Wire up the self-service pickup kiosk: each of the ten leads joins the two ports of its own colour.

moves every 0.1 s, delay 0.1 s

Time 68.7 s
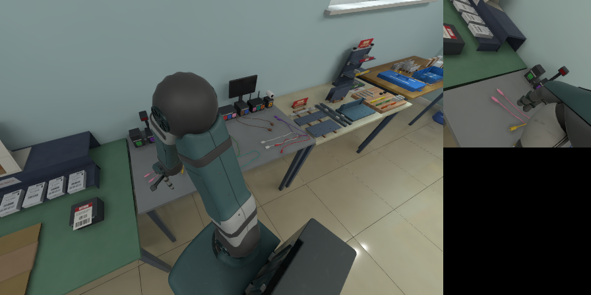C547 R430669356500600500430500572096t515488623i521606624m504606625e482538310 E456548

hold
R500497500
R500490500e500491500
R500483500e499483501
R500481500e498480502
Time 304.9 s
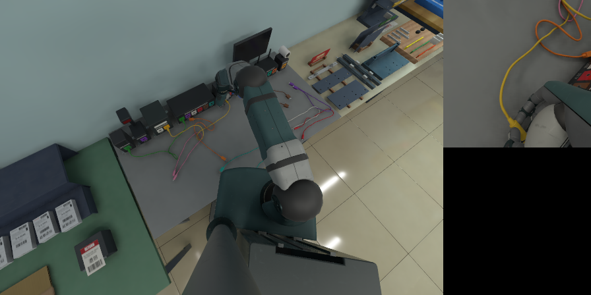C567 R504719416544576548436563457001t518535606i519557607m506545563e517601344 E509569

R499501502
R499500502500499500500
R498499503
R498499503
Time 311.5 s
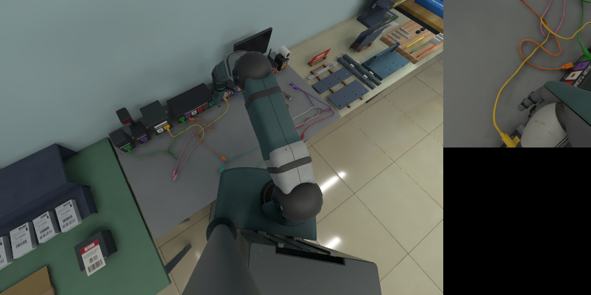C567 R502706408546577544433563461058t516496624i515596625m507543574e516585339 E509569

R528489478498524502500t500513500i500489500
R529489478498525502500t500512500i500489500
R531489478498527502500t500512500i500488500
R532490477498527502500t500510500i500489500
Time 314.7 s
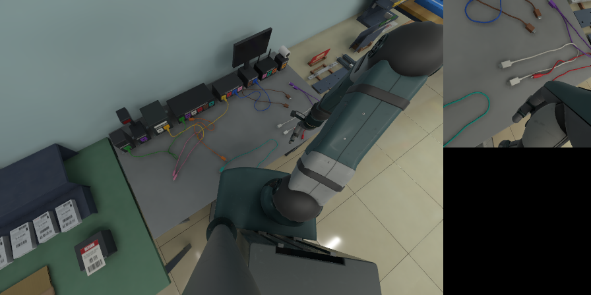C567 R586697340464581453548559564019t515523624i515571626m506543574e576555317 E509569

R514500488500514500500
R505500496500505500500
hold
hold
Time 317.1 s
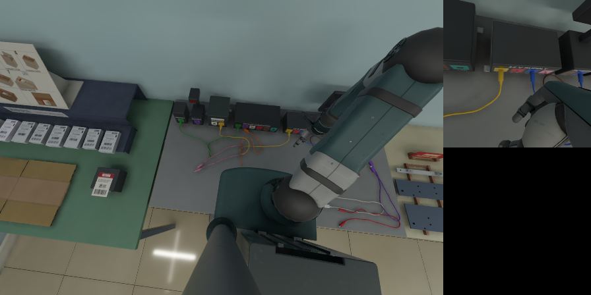C567 R591697335454580461561560552019t515523624i515571626m506543574e581555313 E509569

hold
hold
hold
hold
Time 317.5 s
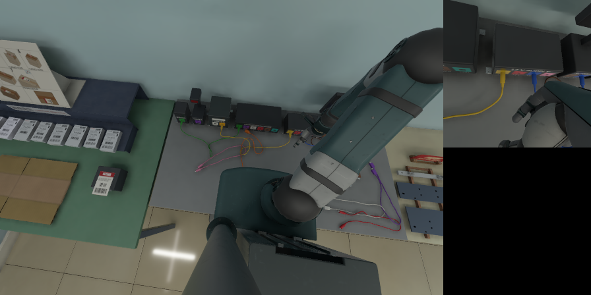C567 R591697335454580461561560552019t515523624i515571626m506543574e581555314 E509569

R508501495499511501500 B500500500
R515502490497521502500
R520502488496526503500
R520502488496526503500
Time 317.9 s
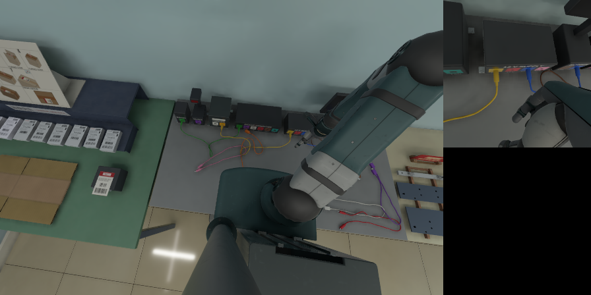C567 R593697334450579465565561545019t515523624i515571626m506543574e584556312 E509569

R518502488496527502500
R518502487496527502500
R518502487496527502500
R519503487495528502500
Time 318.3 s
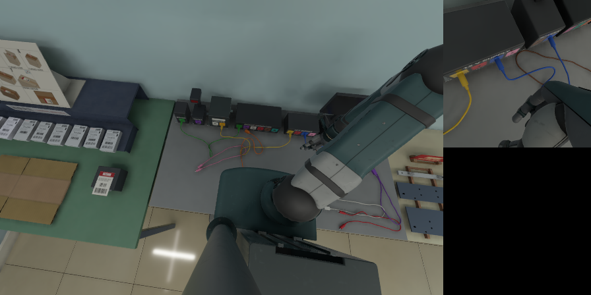C567 R601698329436575485574566510019t515523624i515571626m506543574e590558308 E509569

R519502487495528502500
R519501487494528502500
R519501486494529502500
R519502487494529502500
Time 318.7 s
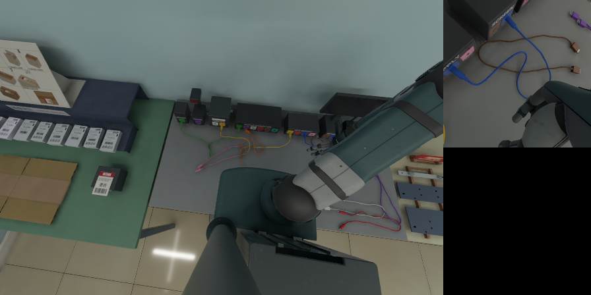C567 R609699324431573506569568476019t515523624i515571626m506543574e596560303 E509569

R518501487493528502500
R518500487493528502500
R518500487492528502500
R518501487492528502500
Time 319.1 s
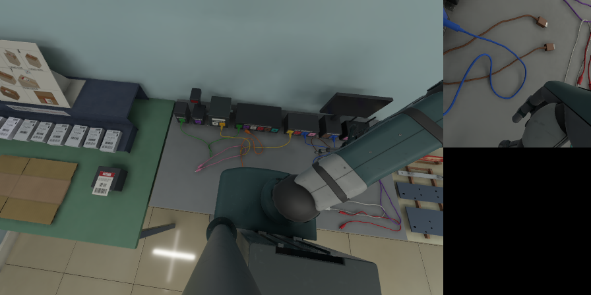C567 R617699318436572527551566444019t515523624i515571626m506543574e602562298 E509569

R519501488492527502500
R518500488492526501500
R511499493494517501500
R504500497497508501500
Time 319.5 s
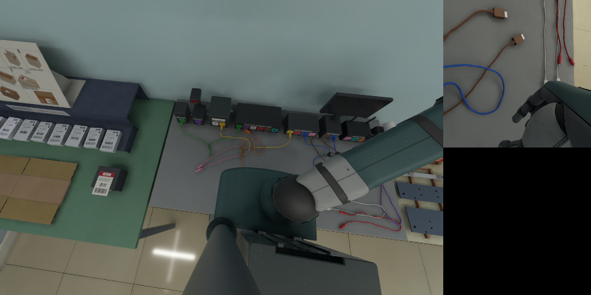C567 R625700313448575541523559422019t515523624i515571626m506543574e606564294 E509569

R504500498497508501500
R510500494495513501500
R516500491493520501500
R518500488491525501500
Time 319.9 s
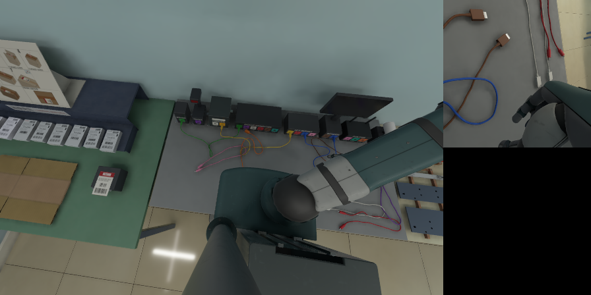C567 R629700311454576545509554417019t515523624i515571626m506543574e608565292 E509569

R519501487489527502500
R520502488488527502500
R521503488488526502500
R521503488488526501500
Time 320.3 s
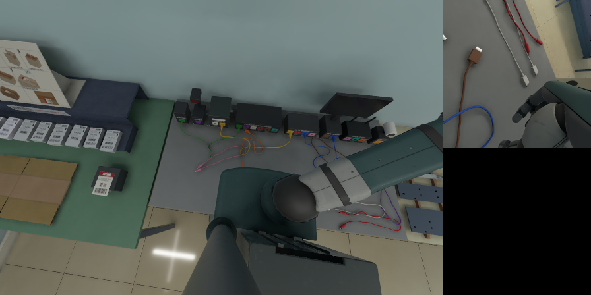C567 R637700306469582547476541412019t515523624i515571626m506543574e612570289 E509569

R521504488487526502500
R521505489487525502500
R519506491488522502500
R515505493490518501500
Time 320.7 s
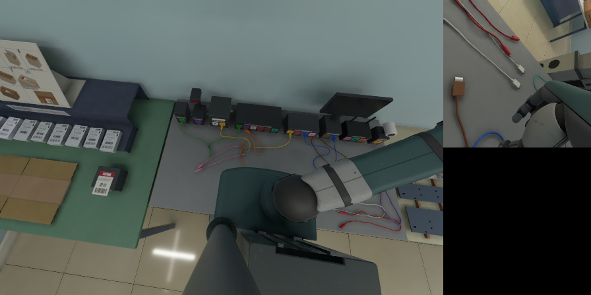C567 R647702301483590540444525421019t515523624i515571626m506543574e616577287 E509569

R508503496494510500500
R504502498497505500500
R509503496494510501500
R517507492489517501500
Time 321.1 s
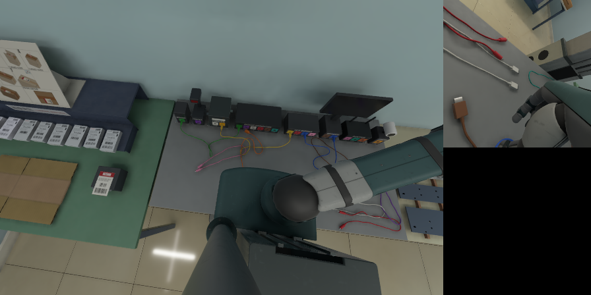C567 R651704298488594533431516430019t515523624i515571626m506543574e619582286 E509569

R521511490486521502500
R521513490486521502500
R516514493489516501500
R510515495493510500500
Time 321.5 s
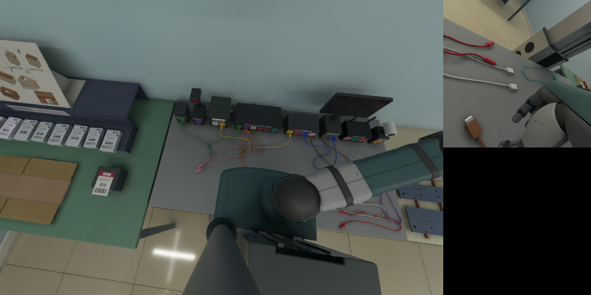C567 R659708294493598519414503449019t515523624i515571626m506543574e623594285 E509569

R504514498496505500500
R501512499
R500507501
hold
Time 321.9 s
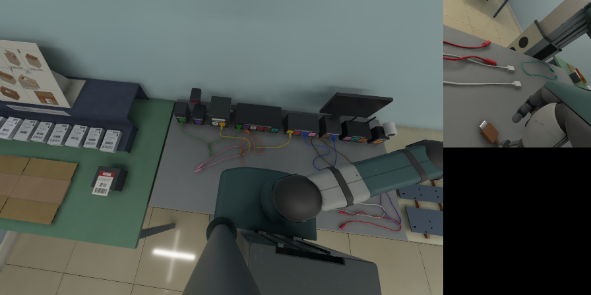C567 R662713292494599512409500458019t515523624i515571626m506543574e624603284 E509569

R500500500
hold
hold
R500502500
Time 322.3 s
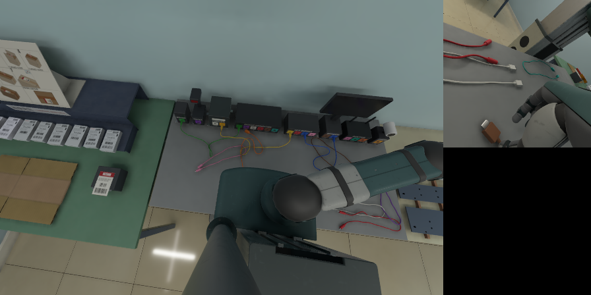C567 R662714292494599513409500458019t515523624i515571626m506543574e625603284 E509569

R500504499
R500505499
R500506499500501500500
R500509499
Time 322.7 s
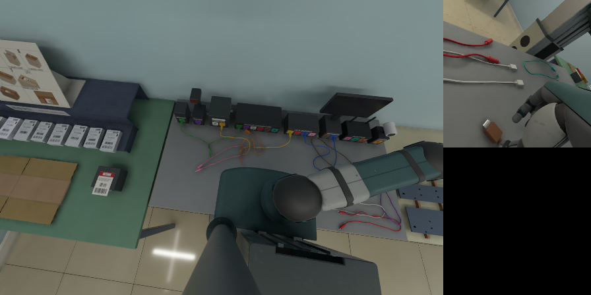C567 R662715292494599513409500458019t515523624i515571626m506543574e625604284 E509569

R500512499
R500513499
R500513499
R500511500
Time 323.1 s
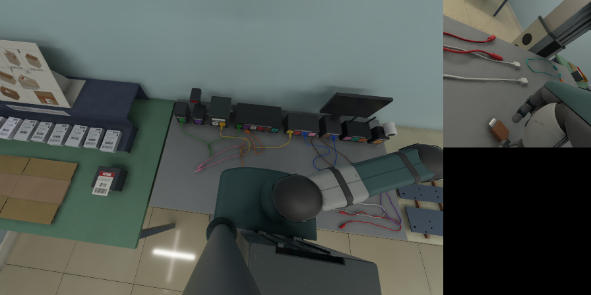C567 R662720291494599512409500458019t515523624i515571626m506543574e625608284 E509569

R499509500
R500505501
hold
hold
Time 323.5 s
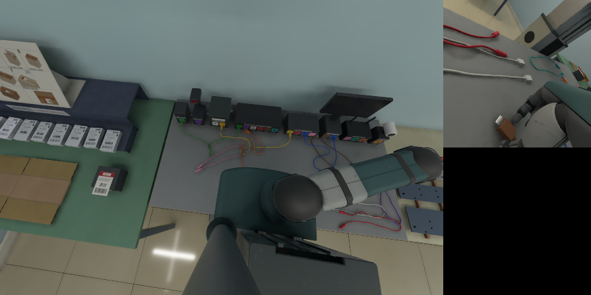C567 R662723292494599512409500458019t515523624i515571626m506543574e625612284 E509569

Rt500505500i500494500
hold
hold
Rt500504500i500493499
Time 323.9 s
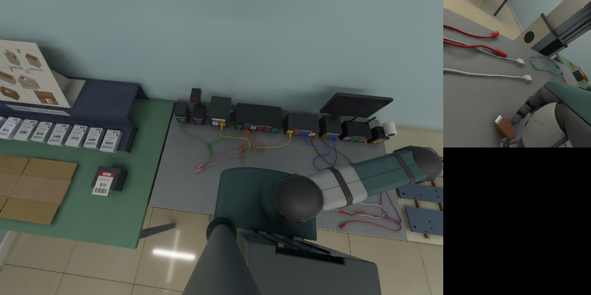C567 R662723292494599512409500458014t515527624i515568626m506543574e625612284 E509569

Ri500493499
Rt500504500i501493499
Rt500504500i501494500
Rt500499500i500499500
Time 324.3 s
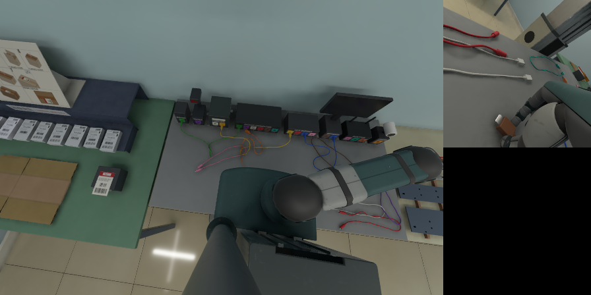C567 R662723292494599512409500458008t515530624i515563625m506543574e625612284 E509569

Rt500504499i500495499
Rt501510497i502491497m500500497
Rt501513496i502488496
Rm500500497
Rt501512497i502487496m500500497
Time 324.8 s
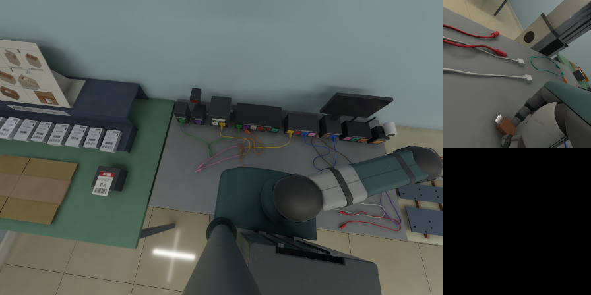C567 R662723292494599512409500458006t515531624i516561625m506543572e625612284 E509569

Rm500500497
Rm500500497
R500500500t501514496i502485495m500500497
R501495500t502518494i503482493m500500497
